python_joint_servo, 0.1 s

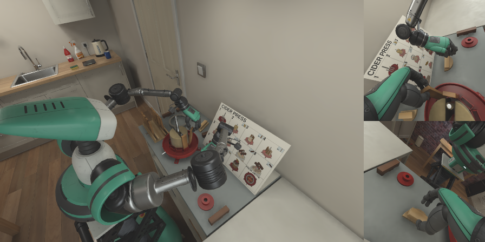R joints 118 39 -129 78 -45 98 38, 465 -253 74, 0 0 -100, -98 19 0, 44, tips 15 18 124, 24 76 125, 6 76 125, -10 40 66, -21 38 59. L joints 114 18 -100 80 111 -59 -7, 532 -65 180, -9 10 -99, -41 90 13, 6, tips 14 -36 124, 23 -57 125, 6 -57 125, -10 -43 56, -22 -41 51. Torso joints 220. Base. Camera 59 -579 831, 48 60 -64, 72 -69 -11
right.servo_j([2.065, 0.681, -2.249, 1.361, -0.788, 1.708, 0.664])
right.gripper.move(0.044)
right.move_thumb(0.015, 0.018, 0.124)
right.move_index(0.024, 0.076, 0.125)
right.move_middle(0.006, 0.076, 0.125)
right.move_ring(-0.010, 0.040, 0.066)
right.move_little(-0.021, 0.038, 0.059)
left.servo_j([1.998, 0.322, -1.738, 1.392, 1.942, -1.030, -0.115])
left.gripper.move(0.006)
left.move_thumb(0.014, -0.036, 0.124)
left.move_index(0.023, -0.057, 0.125)
left.move_middle(0.006, -0.057, 0.125)
left.move_ring(-0.010, -0.043, 0.056)
left.move_little(-0.022, -0.041, 0.051)
torso.move(0.220)
base.move(0.000, 0.000, 0.000)

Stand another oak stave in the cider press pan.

right.servo_j([2.066, 0.682, -2.249, 1.362, -0.788, 1.708, 0.665])
right.move_thumb(0.015, 0.017, 0.124)
right.move_index(0.024, 0.077, 0.125)
right.move_middle(0.006, 0.077, 0.125)
right.move_ring(-0.010, 0.040, 0.065)
right.move_little(-0.021, 0.039, 0.059)
left.servo_j([2.022, 0.374, -1.768, 1.478, 1.930, -0.960, -0.093])
left.gripper.move(0.000)
left.move_thumb(0.016, -0.055, 0.117)
left.move_index(0.021, -0.046, 0.121)
left.move_middle(0.005, -0.049, 0.121)
left.move_little(-0.021, -0.041, 0.051)
